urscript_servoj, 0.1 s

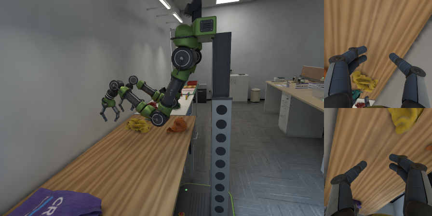R joints -17 22 107 12 -91 165, 589 -45 1032, 0 0 -100, -81 -59 0, 51, tips 0 -35 146, 12 33 147, -12 33 147. L joints -5 20 111 -11 -92 -167, 598 194 1033, 0 0 -100, 98 22 0, 51, tips 0 35 145, 12 -33 147, -12 -33 147. Torso joints 659. Base. Camera -54 1215 1411, 26 -93 -27, -97 -25 -6
servoj([-0.2936, 0.3924, 1.8652, 0.2142, -1.5805, 2.8789]) # right
rq_move(153) # right
set_thumb([0.000, -0.035, 0.146]) # right
set_index([0.012, 0.033, 0.147]) # right
set_middle([-0.012, 0.033, 0.147]) # right
servoj([-0.0907, 0.3482, 1.9393, -0.1954, -1.6080, -2.9081]) # left
rq_move(152) # left
set_thumb([0.000, 0.035, 0.145]) # left
set_index([0.012, -0.033, 0.147]) # left
set_middle([-0.012, -0.033, 0.147]) # left
set_torso([0.659])
set_base([0.000, 0.000, 0.0000])

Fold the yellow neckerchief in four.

servoj([-0.2951, 0.3922, 1.8667, 0.2126, -1.5813, 2.8798]) # right
rq_move(152) # right
set_thumb([0.000, -0.035, 0.145]) # right
set_index([0.012, 0.034, 0.147]) # right
set_middle([-0.012, 0.034, 0.146]) # right
servoj([-0.0895, 0.3472, 1.9414, -0.1942, -1.6085, -2.9086]) # left
rq_move(153) # left
set_middle([-0.012, -0.034, 0.146]) # left
set_base([0.002, -0.053, -0.0001])
